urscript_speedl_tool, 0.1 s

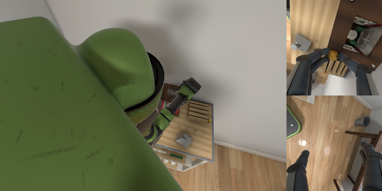R 405 888 -249, 43 90 2, 90 -43 3, 126, tips 0 -75 146, 12 74 147, -12 74 147. L 269 786 521, 0 100 -4, 7 4 100, 22, tips 0 19 145, 12 -21 147, -12 -20 147. Base. Head 68 55. Camera 998, 0 81 58, 100 0 0

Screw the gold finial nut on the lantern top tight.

speedl(in_tool([0.000, 0.000, 0.000, 0.00, 0.00, 0.00]), a=5) # right
rq_move(0) # right
set_thumb([0.000, 0.000, 0.000]) # right
set_index([0.000, 0.000, 0.000]) # right
set_middle([0.000, 0.000, 0.000]) # right
speedl(in_tool([0.000, 0.000, 0.000, 0.04, -0.12, -2.05]), a=5) # left
rq_move(208) # left
set_thumb([0.000, 0.017, 0.000]) # left
set_index([0.000, -0.016, -0.001]) # left
set_middle([0.000, -0.012, 0.001]) # left
set_base([0.000, 0.000, 0.00])
set_head([0.00, 0.00])
